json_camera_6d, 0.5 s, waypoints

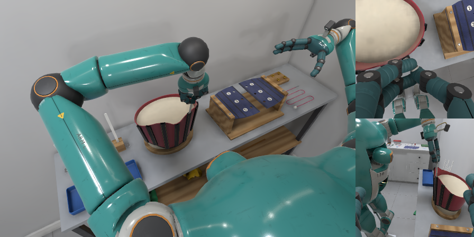R 392 -195 666, -84 51 -19, -53 -69 50, 126, tips 0 -75 146, 12 74 147, -12 74 147. L 53 -70 672, 8 32 94, 98 -20 -1, 0, tips 0 3 145, 12 -5 146, -12 -4 145. Base. Camera 804, -4 -66 -75
{"right": {"position": [0.392, -0.195, 0.666], "rotation": [-0.126, -0.514, -0.849, -0.529, -0.689, 0.495], "gripper": 0.126, "thumb": [0.000, -0.075, 0.146], "index": [0.012, 0.074, 0.147], "middle": [-0.012, 0.074, 0.147]}, "left": {"position": [0.053, -0.070, 0.672], "rotation": [-0.189, -0.925, 0.329, 0.979, -0.204, -0.012], "gripper": 0.000, "thumb": [0.000, 0.003, 0.145], "index": [0.012, -0.005, 0.146], "middle": [-0.012, -0.004, 0.145]}, "base": [0.000, 0.000, 0.000]}

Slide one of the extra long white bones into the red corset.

{"right": {"position": [0.392, -0.194, 0.668], "rotation": [-0.126, -0.517, -0.847, -0.530, -0.687, 0.498], "gripper": 0.126, "thumb": [0.000, -0.075, 0.146], "index": [0.012, 0.074, 0.147], "middle": [-0.012, 0.074, 0.147]}, "left": {"position": [0.048, -0.028, 0.729], "rotation": [-0.189, -0.925, 0.330, 0.979, -0.205, -0.013], "gripper": 0.000, "thumb": [0.000, -0.005, 0.140], "index": [0.012, 0.004, 0.141], "middle": [-0.012, 0.003, 0.143]}, "base": [0.000, 0.000, 0.000]}
